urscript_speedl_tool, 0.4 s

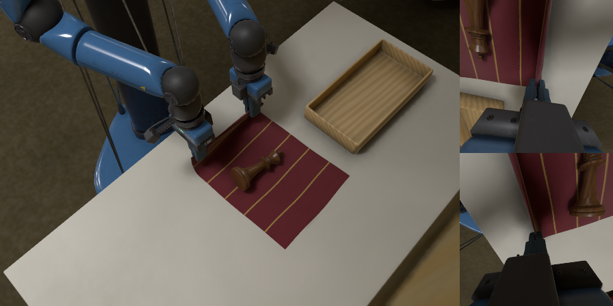R -91 878 502, 8 99 -10, 66 -13 -74, 2. L 38 881 628, 7 99 -9, -66 11 74, 7. Base. Camera 924, -2 87 50, 100 2 0

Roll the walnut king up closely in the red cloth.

speedl(in_tool([-0.017, 0.157, -0.070, -0.49, -0.05, 0.21]), a=5) # right
rq_move(255) # right
speedl(in_tool([0.019, -0.169, -0.058, 0.48, 0.04, 0.22]), a=5) # left
rq_move(236) # left
set_base([0.000, 0.000, 0.000])
